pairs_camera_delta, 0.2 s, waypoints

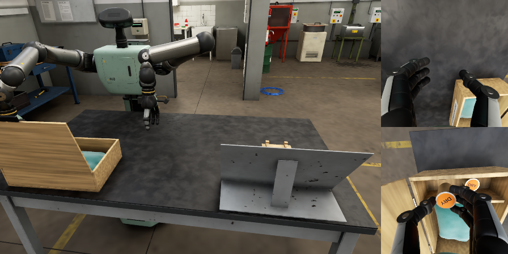R -712 88 1017, 3 91 41, 12 -41 90, 36, tips 0 -25 145, 23 19 145, 0 29 147, -23 18 145. L -194 -15 1175, 0 94 35, -15 34 -93, 61, tips 0 40 145, 23 -37 146, 0 -39 146, -23 -37 146. Base. Camera 666, -3 -89 -46

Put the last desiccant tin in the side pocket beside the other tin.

R: position x=+0 y=+12 z=+6 rotation rx=-0.2 ry=+0.1 rz=+0.1 grip=-15 thumb thumb_x=+0 thumb_y=+10 thumb_z=-3 index index_x=+0 index_y=-1 index_z=+0 middle middle_x=+0 middle_y=-15 middle_z=-4 ring ring_x=+0 ring_y=+0 ring_z=+0 | L: position x=+0 y=+0 z=+0 grip=+1 thumb thumb_x=+0 thumb_y=+0 thumb_z=+0 index index_x=+0 index_y=-1 index_z=+0 middle middle_x=+0 middle_y=+0 middle_z=+0 ring ring_x=+0 ring_y=+0 ring_z=+0 | base forward=+0 left=+0 turn_left=+0.0
